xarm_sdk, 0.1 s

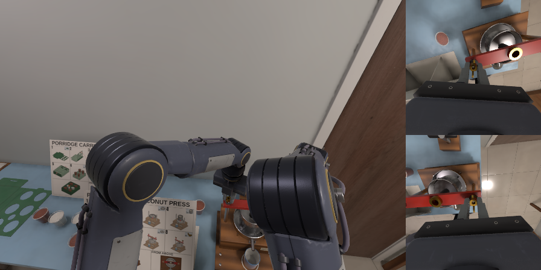R 437 -251 247, 0 1 -100, -1 -100 -1, 17. L 439 -50 247, 1 -1 -100, -36 -93 1, 17. Base. Camera 60 8 802, 80 8 -59, 10 -100 0
right.set_servo_cartesian([437.3, -250.6, 247.5, -179.6, -0.2, -0.5])
right.set_gripper_position(131)
left.set_servo_cartesian([439.0, -49.9, 247.3, 179.7, -0.5, -21.1])
left.set_gripper_position(131)
base.move(0.0, 0.0, 0.0)

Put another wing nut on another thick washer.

right.set_servo_cartesian([437.3, -250.3, 242.6, -179.6, -0.1, -6.1])
right.set_gripper_position(65)
left.set_servo_cartesian([439.8, -50.7, 243.7, 179.8, -0.4, -26.7])
left.set_gripper_position(60)
base.move(0.0, -0.1, 0.0)
